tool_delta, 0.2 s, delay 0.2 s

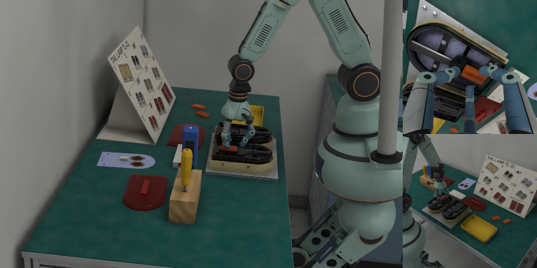R 153 783 1721, -1 100 1, -99 -1 10, 43, tips 0 -29 146, 26 15 147, -25 14 147. Base. Camera 871, 3 40 91, 100 -6 0

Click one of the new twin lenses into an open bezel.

R499531500501501500499t500500500i500500500m500500500 B500500500
